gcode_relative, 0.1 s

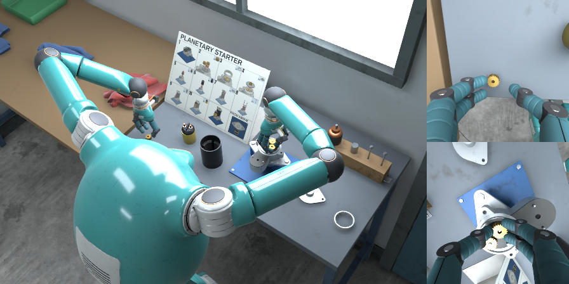R 468 -120 127, -1 0 -100, -90 43 1, 12, tips 0 -15 145, 12 14 147, -12 15 147. L 305 341 48, 0 1 -100, 0 -100 -1, 32, tips 0 25 146, 12 -24 146, -12 -24 146. Base. Camera -416 -704 1465, 45 44 -78, 63 -77 -8

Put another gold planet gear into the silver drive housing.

T1 G91 G1 X0.0 Y-0.1 Z-0.8 A0.0 B0.0 C0.0 S0.0
